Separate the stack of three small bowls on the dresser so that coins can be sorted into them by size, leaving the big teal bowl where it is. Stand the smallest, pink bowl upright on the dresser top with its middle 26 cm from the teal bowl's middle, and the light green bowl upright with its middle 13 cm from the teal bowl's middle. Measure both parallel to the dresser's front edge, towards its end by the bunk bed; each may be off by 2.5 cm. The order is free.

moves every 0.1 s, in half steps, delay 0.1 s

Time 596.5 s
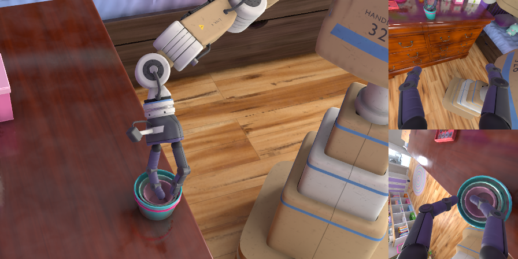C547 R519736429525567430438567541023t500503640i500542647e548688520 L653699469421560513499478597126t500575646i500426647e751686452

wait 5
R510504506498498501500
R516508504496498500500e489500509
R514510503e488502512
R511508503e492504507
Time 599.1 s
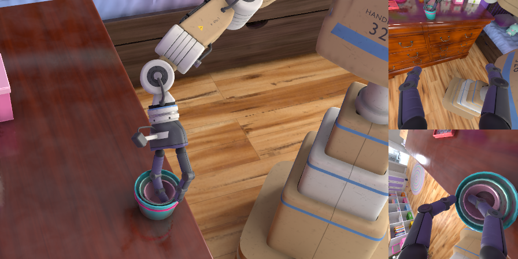C547 R520740429524567430436565540022t500499642i500538648e546688522 L653699469421560513499478597126t500575646i500426647e751686451

Rt500511493
hold
Rt500509495
Rt500508496
Rt500507496
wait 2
R507512503499500498500
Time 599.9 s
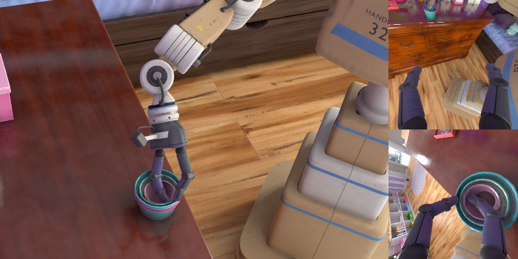C547 R521739428525567430436566540020t500502640i500539648e546688522 L653699469421560513499478597126t500575646i500426647e751686451

R507512503501500502500t500506497
R505510504502500503500i500489499
R505510504503500505500i500489499
R505510504503500505500
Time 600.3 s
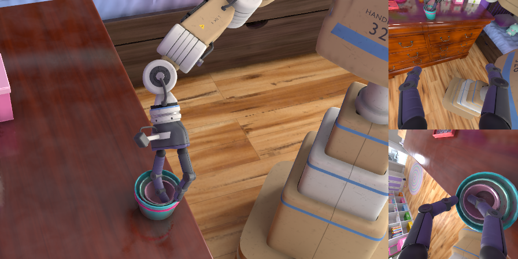C547 R521740428522569431433562541018t500502640i500537648e546687522 L653699469421560513499478597126t500575646i500426647e751686451

R503510505504502507500i500491500
R503510505504500507500
R503510505504500507500
R503510505504500507500
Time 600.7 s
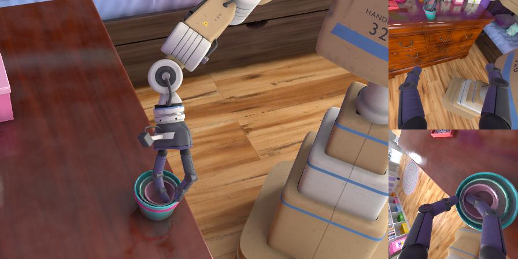C547 R521740428517572433430557542016t500502640i500535649e545685522 L653699469421560513499478597126t500575646i500426647e751686451

R503510505504500507500t500505498i499492500
Ri499493500
Rt500504498i499493500
Rt500504498i499494500
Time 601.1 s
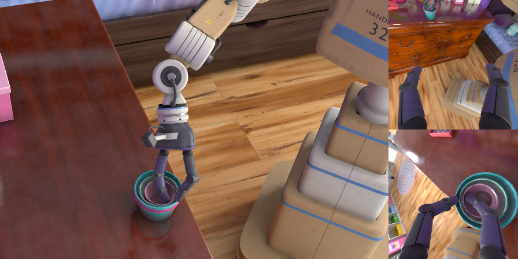C547 R521740428515573434428554543015t500502640i500533649e545684522 L653699469421560513499478597126t500575646i500426647e751686451

Ri499494500
Rt500509495i500492497
Ri500480497
hold
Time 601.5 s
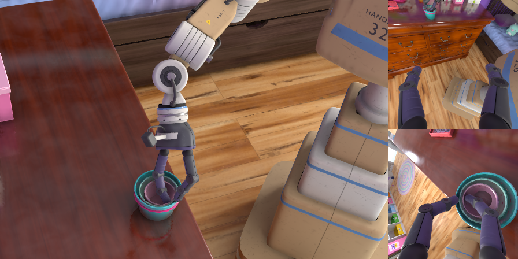C547 R521740428515573434428554543013t500503639i500533649e545684522 L653699469421560513499478597126t500575646i500426647e751686451

Rt500507496i500481498
R503510505502500499500t500508495i500483497
Ri500484497
hold
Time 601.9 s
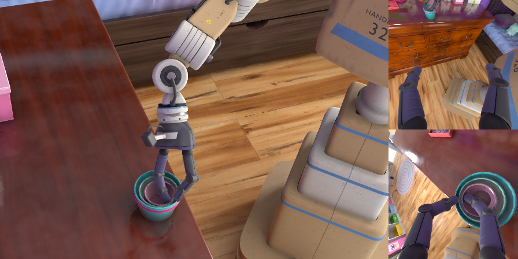C547 R521740428515574434428553544012t500502640i500531650e546683522 L653699469421560513499478597126t500575646i500426647e751686451

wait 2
Rt500508495
Ri499485497
Ri499485498
Ri499485498
R503510505500500500500t500508496i499486498
R505510504502500503500i499486498
R505510504504500507500i499486498
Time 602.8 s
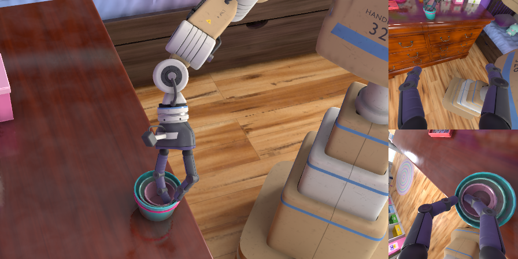C547 R521740428513574434427552544012t500502640i500530650e545683523 L653699469421560513499478597126t500575646i500426647e751686452

R505510504507500508500i499487497
R502510503507500508500i499487497
R502510503506500510500t500507496i499488497
R503510505506500510500i499489498
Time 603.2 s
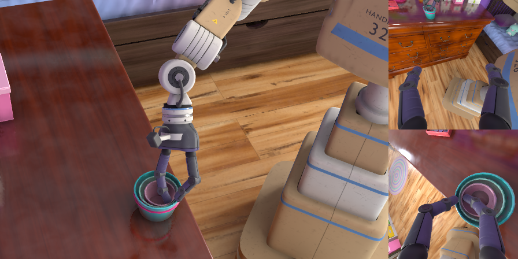C547 R521740428508577437423545546010t500502640i500528650e547681521 L653699469421560513499478597126t500575646i500426647e751686451

R501510506505500509500i498490498
R501510506505500509500t500506497i498491498
Ri498491499
Rt500505498i498492499
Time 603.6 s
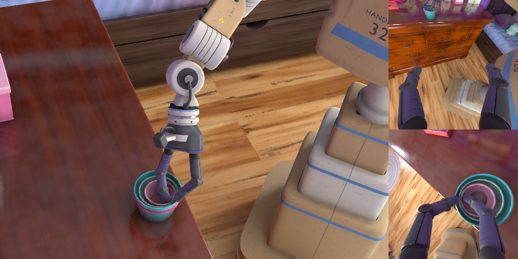C547 R521740428503579439420539546009t500503639i500528650e547680521 L653699469421560513499478597126t500575646i500426647e751686451

Ri498492499
Rt500504498i498492498
Rt500500499i500511500
Rt500500499i500523499
Rt500500501i500526499
Rt500501501i500516499
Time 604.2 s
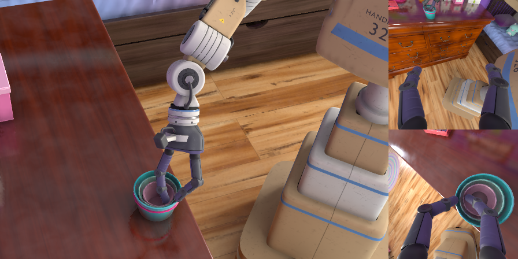C547 R521740428503579439420539546024t500502639i500542650e547680521 L653699469421560513499477597126t500575646i500426647e751686452

Ri500499500
Ri500492501
R499508505503502501500i500491501
hold
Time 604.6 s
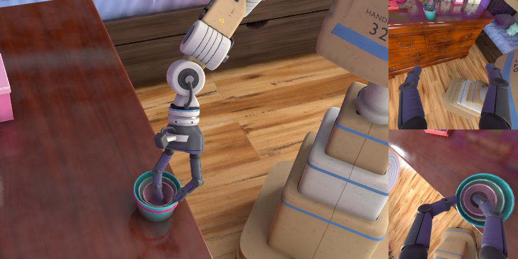C547 R521740428503579439420539547028t500502640i500546650e548680521 L653699469421560513499478597126t500575646i500426647e751686452

R500508507
Ri500498500
hold
hold
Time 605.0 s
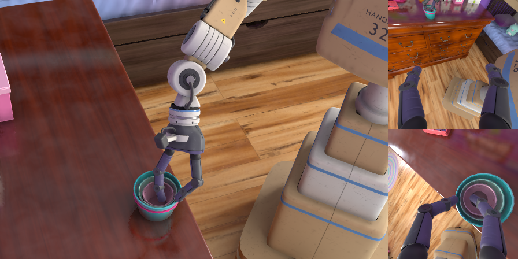C547 R521740428502580440420538547024t500502640i500542650e548680521 L653699469421560513499478597126t500575646i500426647e751686452

R500496507
R500482507
R500460504
R503444505i500500499
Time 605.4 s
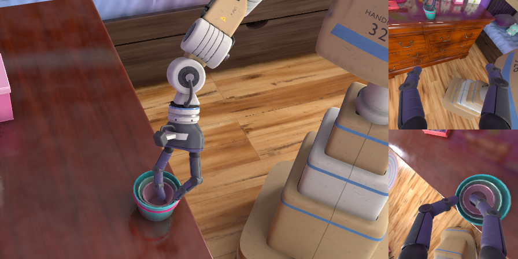C547 R521736428502580440421538547023t500503640i500542650e549677520 L652699469421560513499477597126t500575646i500426647e751686452

R504460507i500501498
R503486505i500502498
Ri500502498
Ri500502498
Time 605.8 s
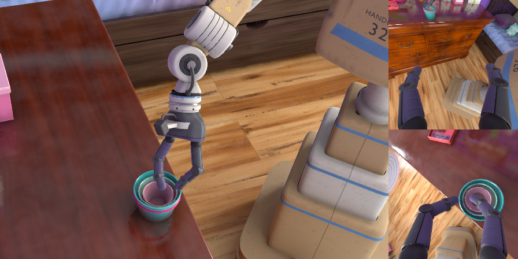C547 R521731428502580440421538548024t500503640i500543648e550675520 L653699469421560513499478597126t500575646i500426647e751686452

hold
R504496507
Rt500502500i500499501
Rt500507502i500491505
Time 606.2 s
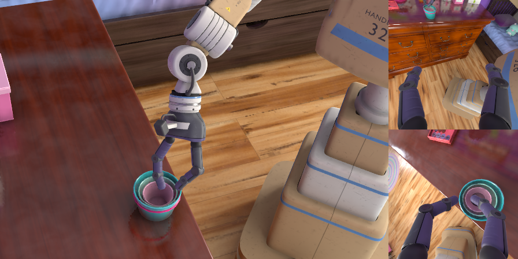C547 R521731428502580440421538548024t500503640i500544647e550675520 L653699469421560513499478597126t500575646i500426647e751686452

Rt500525497i500479508
Rt500532492i500471507
Rt500528490i500472503
Ri500479500
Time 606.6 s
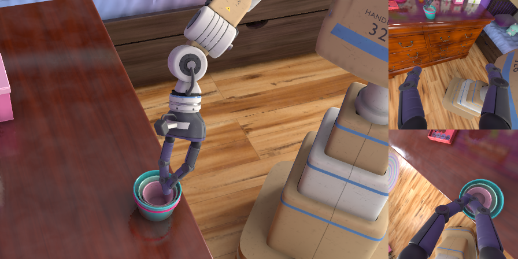C547 R521731428502580440421538548000t500525641i500533657e550675520 L653699469421560513499478597126t500575646i500426647e751686452

Rt500512491i500477499
R503498505t500510491i500478499
Ri500479499
Ri500512499
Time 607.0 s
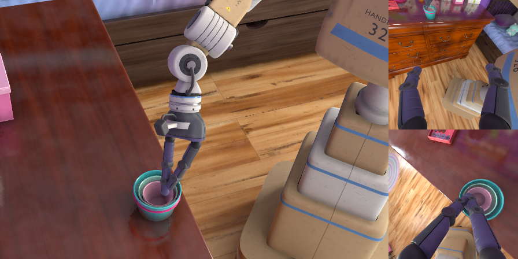C547 R521731428502580440421538548000t500523643i500534658e550675520 L653699469421560513499478597126t500575646i500426647e751686452

Ri500512499
Rt500512491i500512499
Ri500512498
Rt500507496i500511497
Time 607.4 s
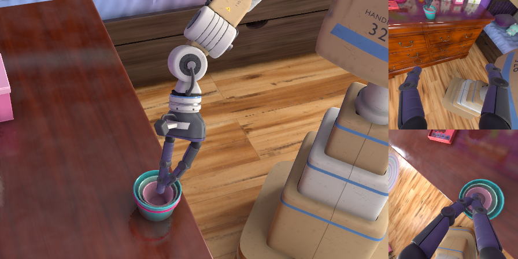C547 R521731428502580440421538548002t500531637i500550656e550675520 L653699469421560513499478597126t500575646i500426647e751686452

Ri500511497
Ri500511497
Ri500511496
Ri500511496
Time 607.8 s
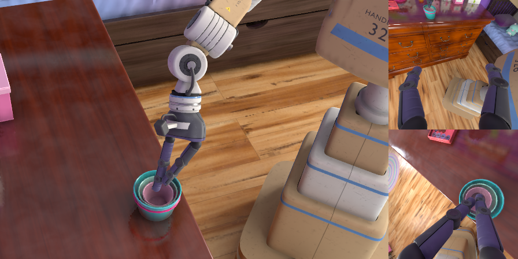C547 R521731428502580440421538548008t500536634i500560654e550675520 L653699469421560513499478597126t500575646i500426647e751686452

Ri500511496
Ri500511496
Ri500511496
Ri500511495
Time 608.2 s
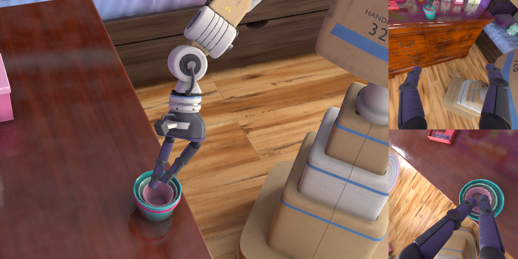C547 R521731428502580440421538548017t500536634i500569650e550675520 L653699469421560513499478597126t500575646i500426647e751686452

Ri500510495
Ri500510494
R506498506
Ri500502498
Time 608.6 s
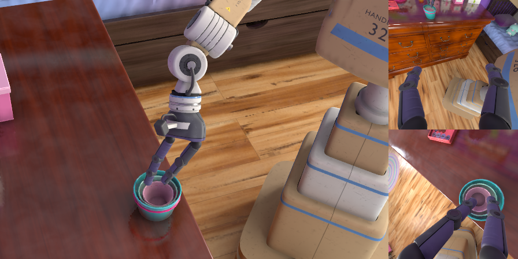C547 R521731428502580440421538547027t500537634i500580645e550675520 L653699469421560513499478597126t500575646i500426647e751686452

Ri500496500
R503498505i500494501
Ri500493501
Ri500503499
Ri500505499
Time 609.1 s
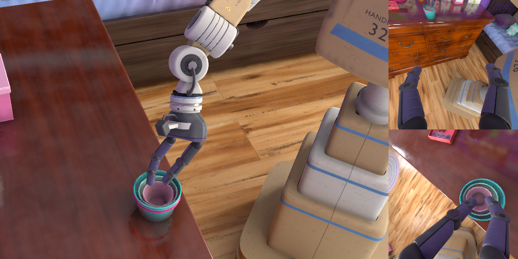C547 R522731428502580440421538548021t500537634i500574645e549675520 L653699469421560513499478597126t500575646i500426647e751686452

hold
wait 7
Ri500504498
hold
hold
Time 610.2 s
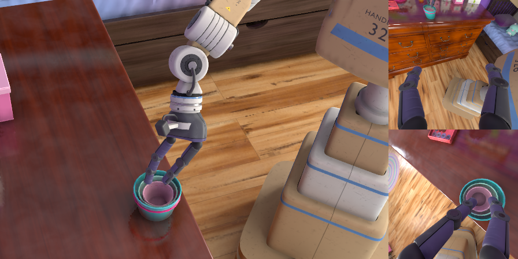C547 R522731428502580440421538548029t500537634i500582643e549675520 L653699469421560513499478597126t500575646i500426647e751686452

hold
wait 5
R507490503493500488500
R509484499487500478500
R509484499485500474500
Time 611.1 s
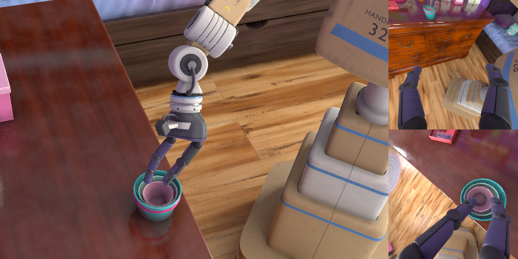C547 R522730428507578437423544546030t500537634i500583642e548676522 L653699469421560513499478597126t500575646i500426647e751686452

R509486499485500474500
R506484499485500474500
R506484499485500474500
R506486499486502473500
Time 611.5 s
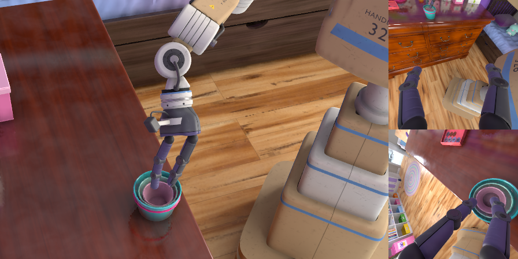C547 R524727426521568430434563541030t500537634i500583642e545679523 L653699469421560513499478597126t500575646i500426647e751686452

R507492500487502475500e506530490
R509506499491500485500
R510524501
R513526502
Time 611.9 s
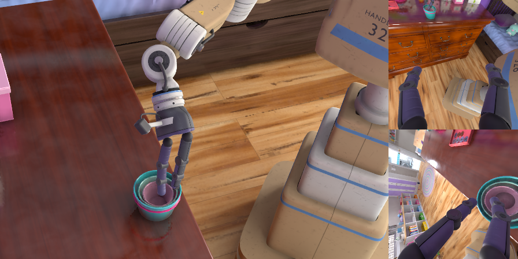C547 R525727425530559425444575536030t500537634i500583642e546685522 L653699469421560513499478597126t500575646i500426647e751686452

R511522503
R509518504
R509514504
R508508505
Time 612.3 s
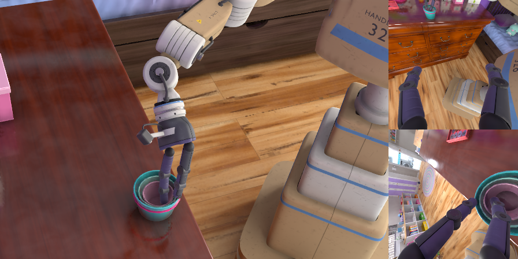C547 R526733424530559425444575536030t500537634i500583642e545687523 L653699469421560513499478597126t500575646i500426647e751686452

R506506506
R503508505
R503510505
hold
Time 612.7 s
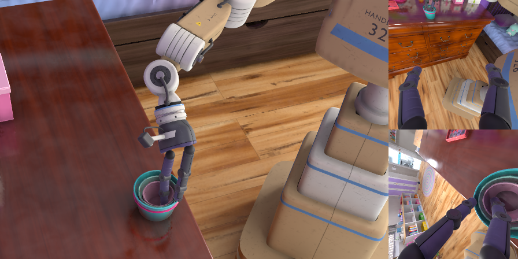C547 R526734424530559425444574536032t500535635i500584642e545688523 L653699469421560513499478597126t500575646i500426647e751686452

R505508504t500501499
hold
Ri500500501
Ri500494504
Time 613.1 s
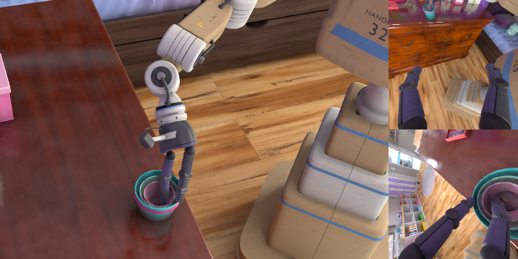C547 R526734424529559425443574536034t500534636i500584642e545688522 L653699469421560513499478597126t500575646i500426647e751687451

Ri500489504
R503506505499500498500i500494502
Ri500498500
Rt500504497i500500499
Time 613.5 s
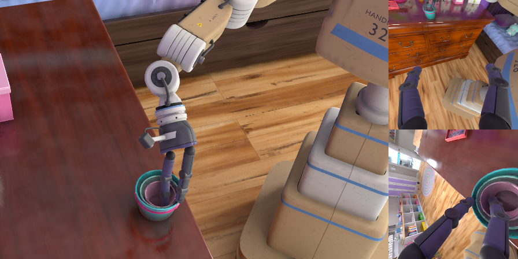C547 R526735424529559425443574536032t500533637i500581643e545688523 L653699469421560513499478597126t500575646i500426647e751687451

Ri500499500
hold
Ri500497501
hold
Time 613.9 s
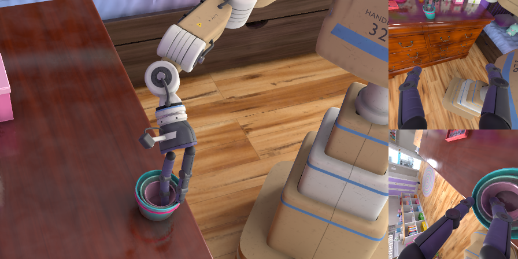C547 R526734424530559425443574536033t500533637i500582642e545688523 L653699469421560513499478597126t500575646i500426647e751686451

Ri500497500
hold
Ri500498500
Ri500498500
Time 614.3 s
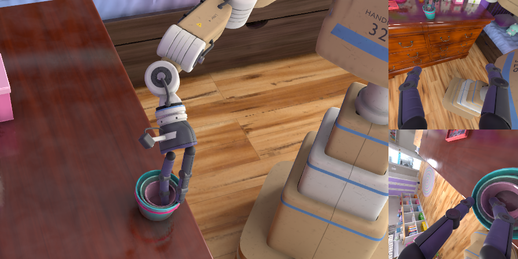C547 R526735424530559425443574536032t500533637i500581641e545688523 L653699469421560513499478597126t500575646i500426647e751686451

Ri500489506
Ri500482505
Ri500484504
Ri500488503
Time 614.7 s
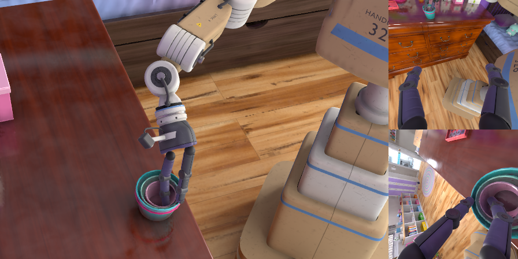C547 R526735424529559425443574536027t500531638i500575643e544688523 L653699469421560513499478597126t500575646i500426647e751686451

Ri500493502
hold
Ri499494502
Ri499494502
Ri499495502
Ri499495502
Rt500504497i499495502
Ri499495502
Ri499495502
Ri499495501
R505506504501500502500i499496501
R505506504503500505500i498496501
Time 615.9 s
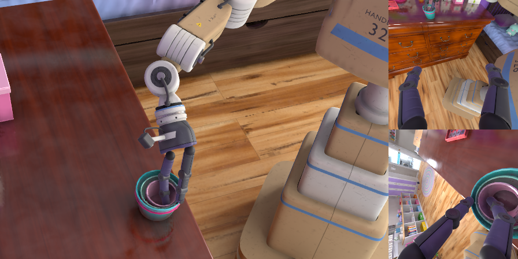C547 R526735424529559425443574536028t500532638i500576642e544688523 L653699469421560513499478597126t500575646i500426647e751686451

R503506505503500505500t500503498i498497501
R503506505503500505500i498498501
R503506505503500505500i498499501
R503506505504500507500t500502498i498499501
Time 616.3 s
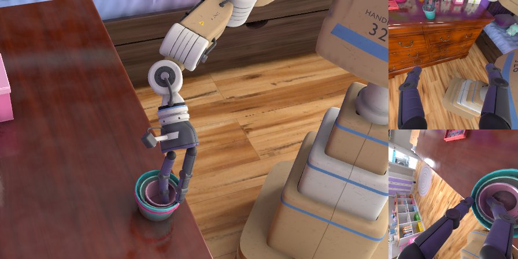C547 R526735424526562426439570537027t500532637i500575642e545686523 L653699469421560513499478597126t500575646i500426647e751686451

R503506505502500508500t500502499i498498501
R503506505502500508500t500504497i500486503
R500506504503502505500i500487503
R500508504503502505500
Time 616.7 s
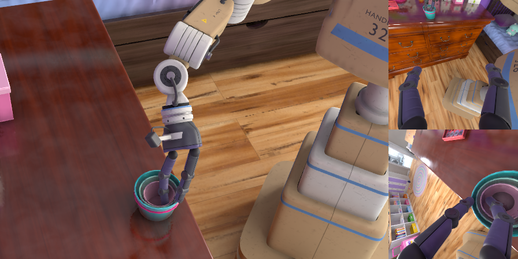C547 R526735424522565428435565539020t500533637i500570644e544685523 L653699469421560513499478597126t500575646i500426647e751686451

R503508505504500507500i500496501
R501508506504500507500i499497501
Rt500502498i499499501
Rt500501499i499499500
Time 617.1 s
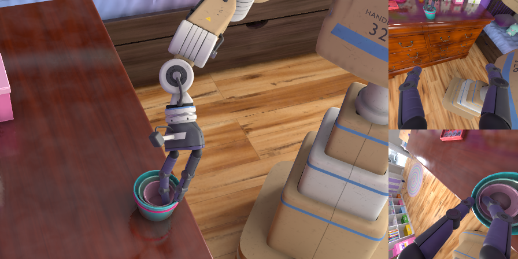C547 R526736424518568429432561541018t500533636i500567645e544684523 L653699469421560513499478597126t500575646i500426647e751686451

Ri499499500
R500506504i499497500
Rt500501499i498495501
Ri498495501
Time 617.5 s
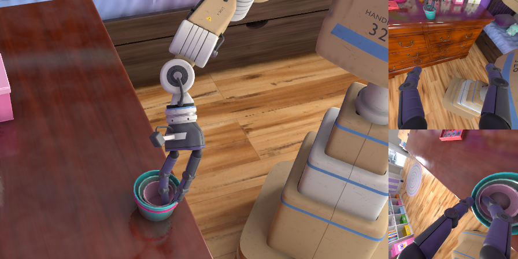C547 R526736424518568429432560541018t500532637i500567645e544684523 L653699469421560513499478597126t500575646i500426647e751686451

Rt500504497i500489502
Ri500480502
hold
Ri500485501
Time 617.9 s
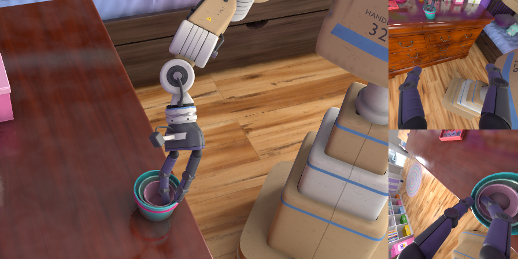C547 R526736424518568429432560541015t500531638i500562645e544684523 L653699469421560513499478597126t500575646i500426647e751686451

Rt500506495i500489501
Rt500507495i500491501
Ri499491501
Ri499491501
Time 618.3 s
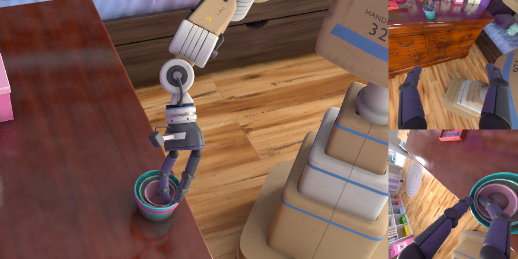C547 R526736424518568429431560541014t500531638i500561645e544683523 L653699469421560513499478597126t500575646i500426647e751686451

Rt500504497i499490502
Ri499490502
Ri499490502
Ri499490502
Ri499490502
Rt500501500i500506501
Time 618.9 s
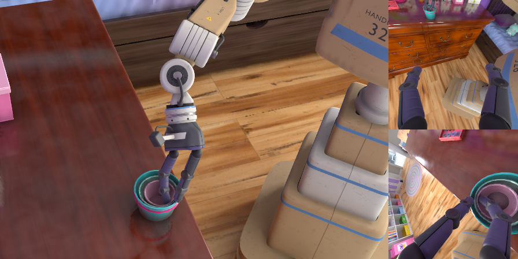C547 R526736424518569429431560541014t500532638i500562645e544683523 L653699469421560513499478597126t500575646i500426647e751686451

Ri500512499
Ri500513498
Rt500499501i500515495
Ri500512496
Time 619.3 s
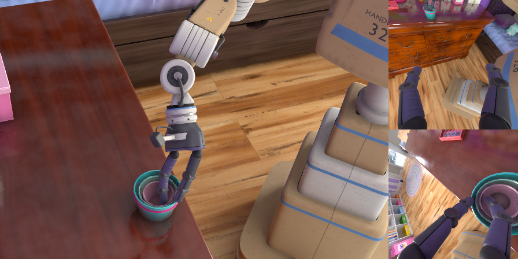C547 R526736424518568429432560541029t500531638i500576643e544684523 L653699469421560513499478597126t500575646i500426647e751686451

hold
Ri500503500
Ri500500501
hold
hold
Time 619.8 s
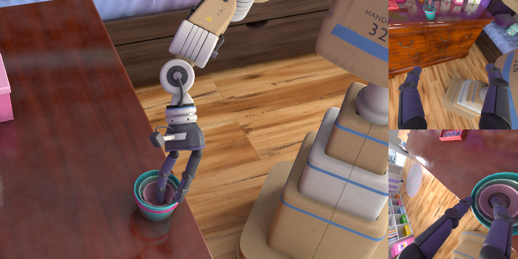C547 R526736424518568429432560541036t500531638i500584641e544684523 L653699469421560513499478597126t500575646i500426647e751686451

R501498506
R501490506499500498500
R500488504493498488500
R500488507489498478500
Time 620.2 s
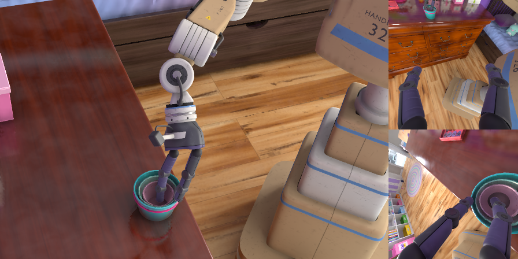C547 R526735424521566428434564540036t500531638i500583642e544684524 L653699469421560513499477597126t500575646i500426647e751686451

R499488510487500475500
R501490509487500475500
R504498507491498485500
R507502503
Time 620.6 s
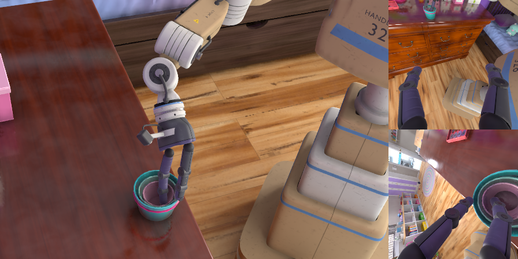C547 R526733425531557424445576534036t500531638i500583642e543688524 L653699469421560513499478597126t500575646i500426647e751686452

R507506503
R506508506i500500501
hold
R505502504i500499502
